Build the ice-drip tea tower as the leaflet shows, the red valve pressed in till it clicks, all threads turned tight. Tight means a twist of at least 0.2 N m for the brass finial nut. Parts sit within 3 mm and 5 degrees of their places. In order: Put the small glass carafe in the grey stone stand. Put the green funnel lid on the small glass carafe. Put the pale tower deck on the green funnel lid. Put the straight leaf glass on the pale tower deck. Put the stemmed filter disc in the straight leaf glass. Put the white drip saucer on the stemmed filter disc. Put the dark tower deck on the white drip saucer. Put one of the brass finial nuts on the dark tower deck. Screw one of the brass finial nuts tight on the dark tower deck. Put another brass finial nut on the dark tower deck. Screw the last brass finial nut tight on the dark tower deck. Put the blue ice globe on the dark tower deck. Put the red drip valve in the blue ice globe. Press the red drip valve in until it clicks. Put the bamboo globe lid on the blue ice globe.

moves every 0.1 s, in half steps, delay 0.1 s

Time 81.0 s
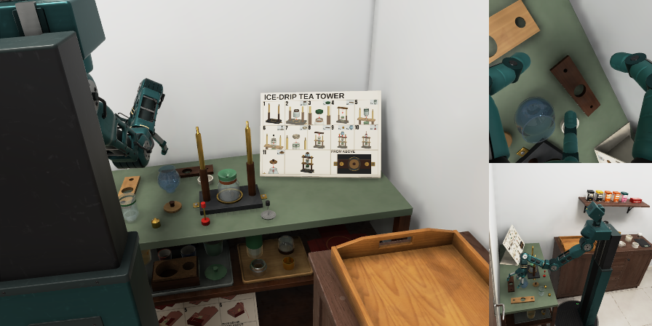C528 R401651569498593537587484546102t500441652i551529652m449529652e415612492

R455540463459538510500
R454546459460538506500
R451556456465538504500
R453562457471538502500
R467558467483528500500
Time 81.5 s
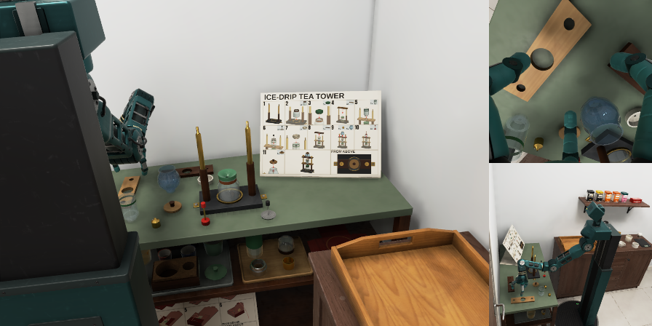C528 R390664559500600506598499517102t500441652i551529652m449529652e409612492

R483546483494518500500
R495528493
R500508500500502500500
hold
hold
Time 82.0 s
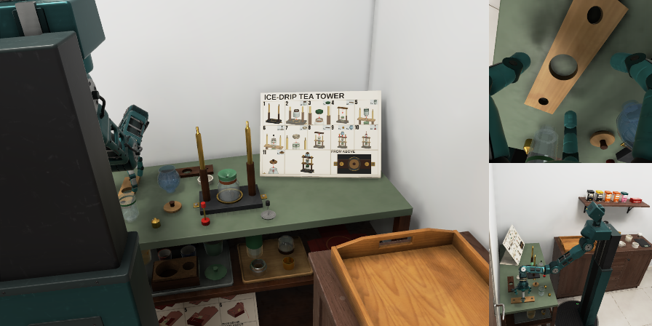C528 R386672555500600500600500505102t500441652i551529652m449529652e408614490

R500520500t500503500i498499500m502499500
R499540498t500505500i495497500m505497500
R499542498500498500500t500503500i498499500m502499500
R500530500t500504500i495497500m505497500
R501516502t500499500i501500500m499501500
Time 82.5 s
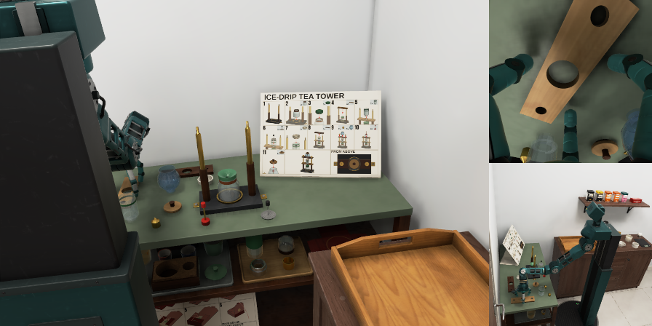C528 R386679555500600500600500507095t500444652i548528652m452528652e408613491

Rt500499500
R500500500
hold
Rt500503500i497498500m503498500
Rt500505500i495497500m505497500
Rt500505500
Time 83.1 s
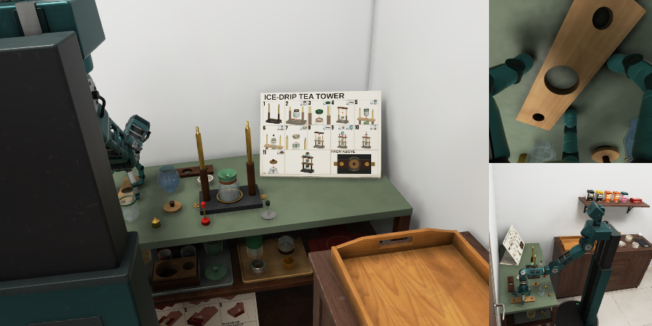C528 R386681555500600500600500507093t500445652i547527652m452527652e408613491

Rt500505500i495497500m504497500
Rt500505500i496497500m504497500
Rt500505500i496497500m504497500
Rt500505500i496498500m504498500
Rt500505500i496498500m504498500
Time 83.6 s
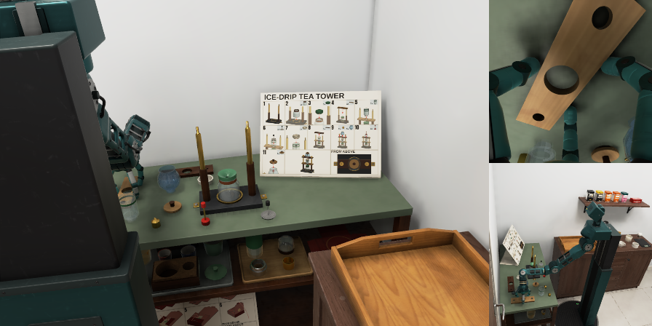C528 R386681555500600500600500507078t500453652i541523652m459524652e408613491

Rt500499500i501500500m504498500
Rt500499500m504498500
Rm504498500
Rt500504500i496498500
Rt500511498i488493498m510494498
Rt500517497i481489496m517490496
Rt500518496i481489495m519489494
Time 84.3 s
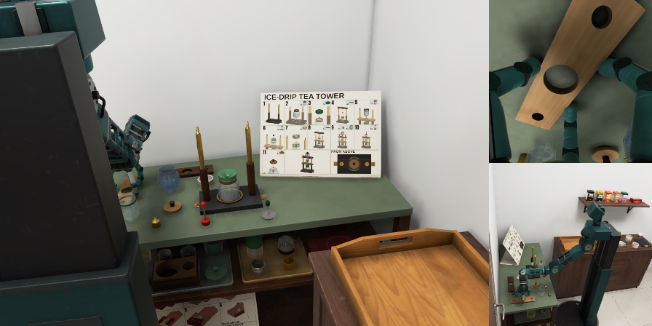C528 R386681555500600500600500507069t500453653i535520652m465520652e408613491

Rt500519496i486492496m515491495
Rt500519496i491494497m510493497
Ri494495498m506494498
Ri495494498m506494498
R500498500i495493498m505493498
R500492500i495493498m505492498e499494498
R500478500i496492498m505491498e500480500
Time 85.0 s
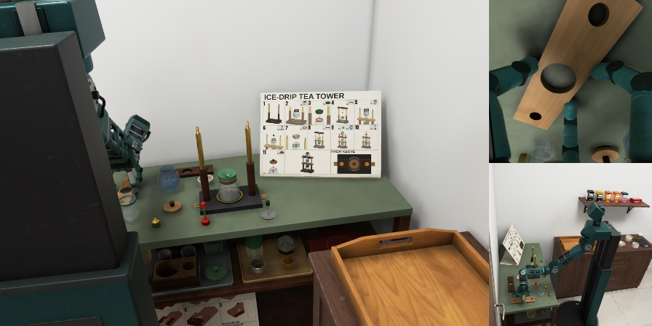C528 R386680555500600500600500507063t500451652i531518651m470517651e408613491

R500464500i496491498m504491498e500466500
R500452500i496491498m504490498e499462498
R500450500i497490498m503489498e501462497
R500456500i497490498m503489498e499462498
R500460500i498489498m502488498e500462500
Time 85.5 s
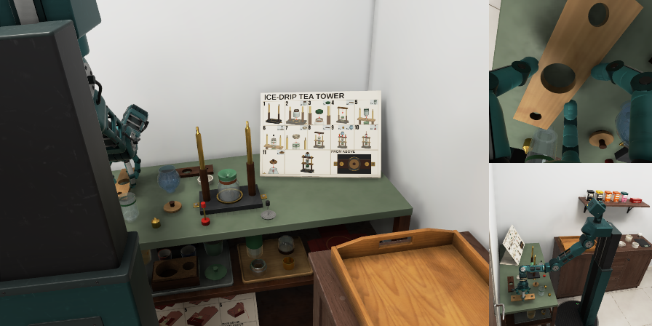C528 R386669555500600500600500507064t500451652i531518651m470517651e408603491

R500464500i498489498m502488498e500462500
R500464500i499489498m501488498e500462500
R500462500i499489498m501488498e500462500
R500462500i499488498m501488498e500462500
R500460500i500488498m501488498e499462498
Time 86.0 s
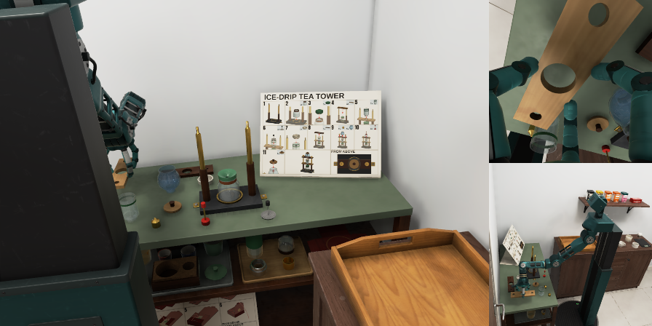C528 R386659555500600500600500507064t500451652i531518650m470518651e408593491

R500462500i500488498m501488498e500462500
R500466500i500488499m501488498e500462500
R500474500i500488499m501488498e500460500
R500486500i500488499m501488498e500474500
Ri499488499m501488499
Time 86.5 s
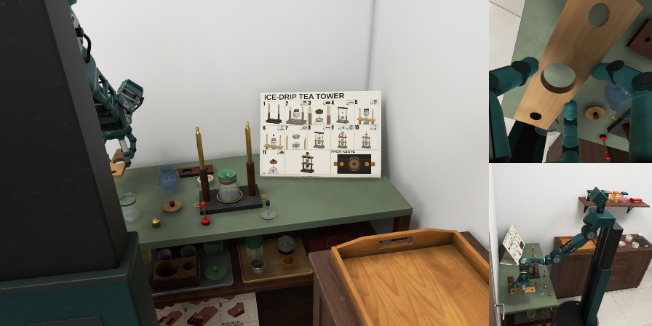C528 R386650555500600500600500506064t500451652i531518651m470518650e408583491

Ri499488499m501488499
Ri499488499m501488499
Ri500488498m501488498
R504498499i500488498m501488498
R521486493500506500500i500488498m501488498
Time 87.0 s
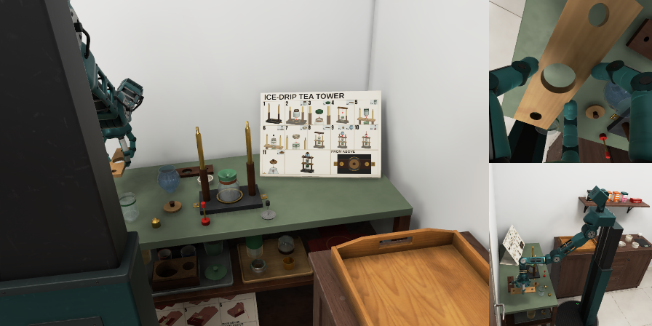C528 R386650555500600500600500507064t500451652i531518651m470518651e408583491

R544470487500514500500i500488499m501488498
R569454478500524500500i500488499m501488498
R584444473500534500500i500488499m501488498
R589442471500540500500i500488498m501488498
R591442470500544500500i500488498m501488498
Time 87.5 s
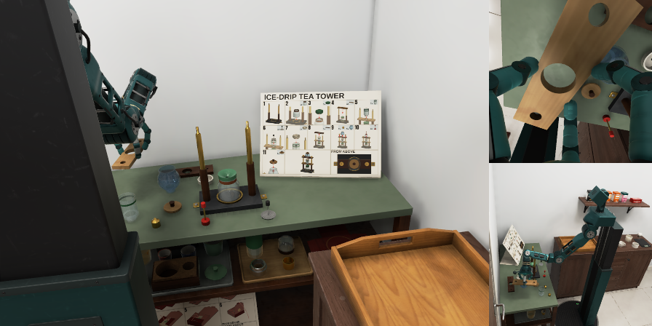C528 R405638549500600501598500481064t500451652i531518651m470518651e417592481

R589440471498548501500i500488498m501488498
R590440473497552499500i500488499m501488498
R590440473497554499500i500488499m501488498
R589440471500554500500i500488499m501488499
R590440473499554498500i500488499m501488499
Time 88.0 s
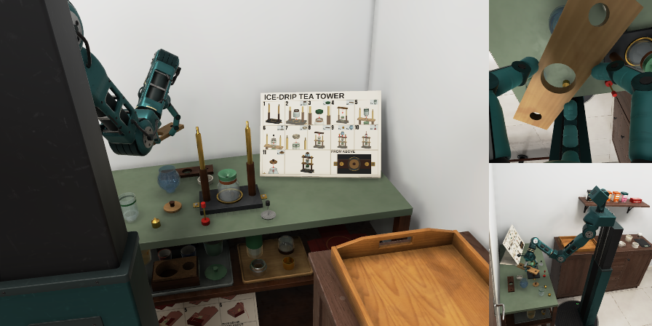C528 R432620540500600501575501434064t500451652i531518651m470518651e426596474

R590440473499554498500i500488499m501488499
R591442475500554500500i500488499m501488498
R593446474500552500500i500488499m501488498
R596450473497548499500i500488499m501488498
R598456472497544499500i500488499m501488499
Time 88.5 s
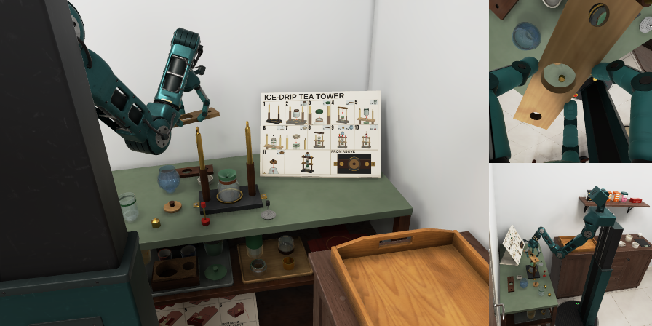C528 R457606533500600500535500406064t500451652i531518651m470518651e438593474

R597470475499538498500i500488498m501488498
R593484474499532498500i500488498m501488498
R566508481500522500500i500488498m501488498
R535528490500514500500i500488499m501488498
R513526495i500489499m501488498
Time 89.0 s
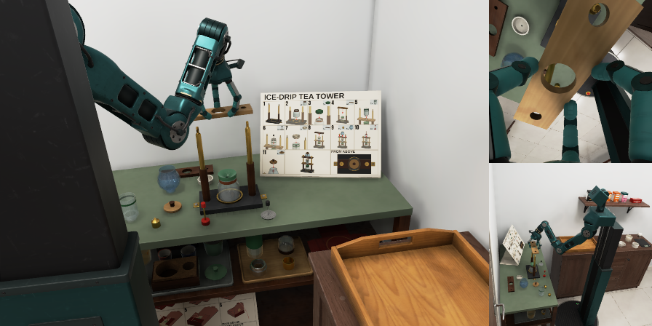C528 R475606528499600500513500401064t500451652i531518651m470518651e446591471

R502510499499502498500i500489499m501488498
Ri500488499m501488499
Ri500488499m501488499
R500500500i500488499m501488499
R499510503502500499500i500488499m501488498
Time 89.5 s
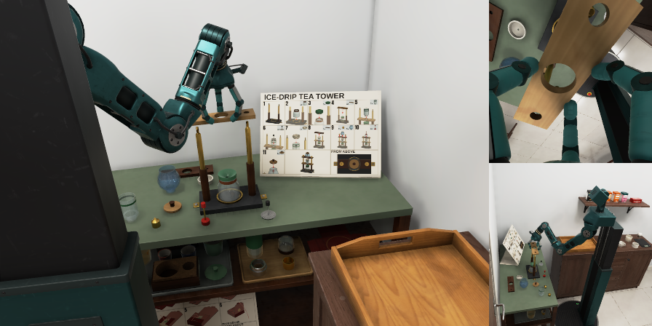C528 R475607528500600500512500401064t500451652i531518651m470518651e446591471

R498522505i500488499m501488498
R497524503i500489499m501488498
R498518501i500488498m501488498
R500518500i500488498m501488498
R502522499i500489498m501488498
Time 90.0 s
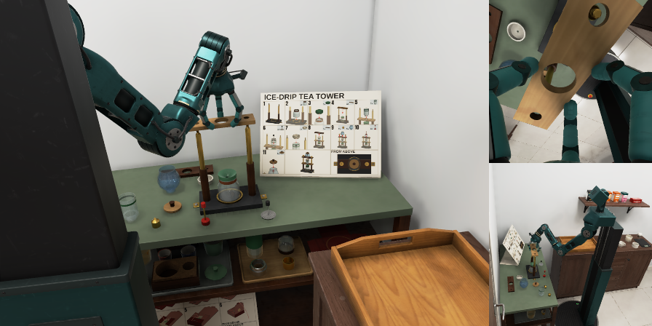C528 R475613528500600500512500401064t500451652i531518651m470518651e444594469

R502522499i500489499m501488499
R500520500i500489499m501488498
R500518500i500489499m501488498
R497514499i500489499m501488498
R499508498i500489499m501488499
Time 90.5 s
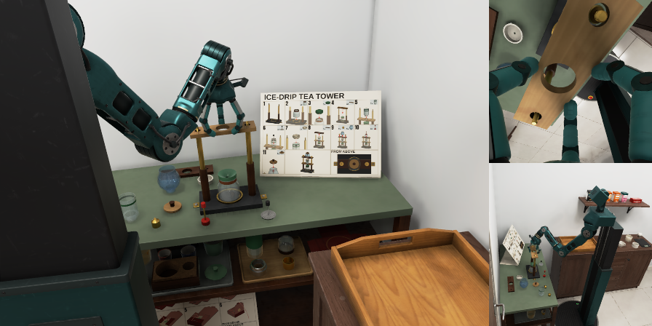C528 R475618528500600500512500401064t500451652i531518651m470518651e442595467

R500502500i500489499m501488499
Ri500489499m501488499
Ri500489499m501488498
R500502500i500489499m501488498
R500520500i500489499m501488498
R500540500i500489499m501488498
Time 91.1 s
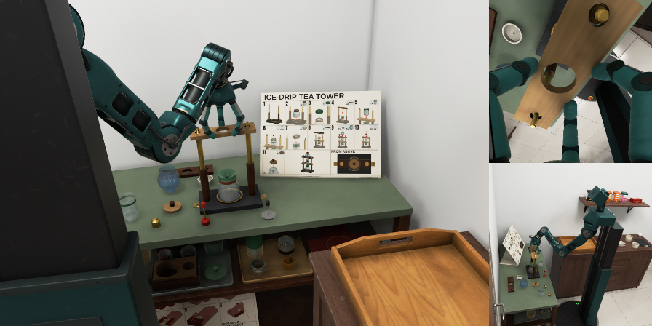C528 R475620528500600501512500401064t500451652i531518651m470518651e442596466

R500556500i500489499m501488498
R500564500i500489499m501488498
R499566498i500489499m501488498
R499566498i500489498m501488498
R500560500i500489498m501488498
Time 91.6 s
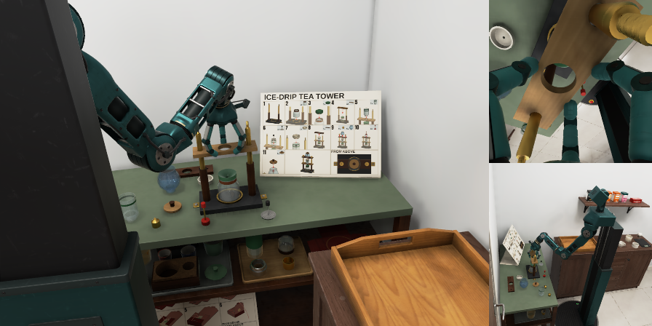C528 R475637528500600500512500401064t500451652i531518651m470518651e438600461

R500554500i500489499m501488499
R500540500i500489499m501488498
R500526500i500489499m501488498
R500512500i500489499m501488498
Ri500489499m501488499
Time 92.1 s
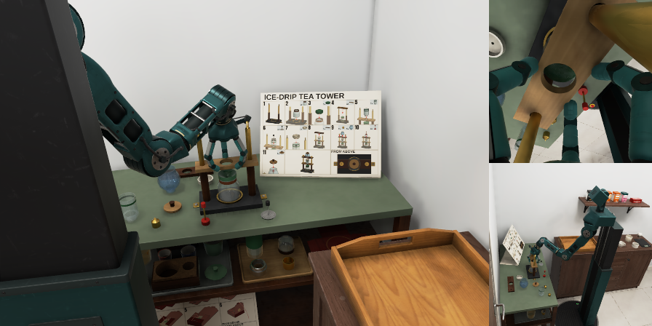C528 R475647528500600500512500401064t500451652i531518651m470518651e437601460

Ri500489499m501488499
Ri500489499m501488499
Rt500516497i498494499m503494499
Rt500506499i500497499m500496499
Rt500499500i501500500m499500500
Rt500499500i501501500m499501500
Rt500499500i502501500m498501500
Rt500499500i503502500m497501500
R498502501t500497500i504502500m496502500
Rm496502500
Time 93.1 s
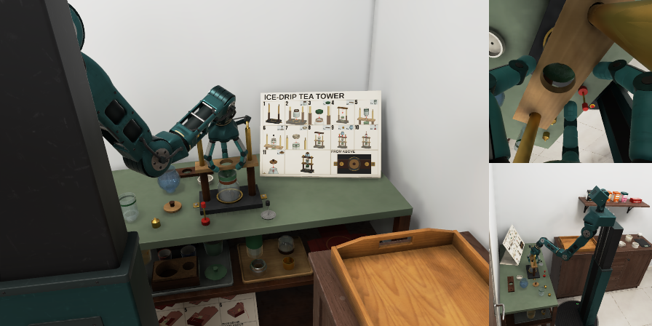C528 R475647528500600501512501401071t500447652i534520651m467519651e437601459

R500500500t500499500
Rt500502500i505503501m495503501
Rt500503500i506504501m494504501
Rt500504500
R500498500t500504500m496502501
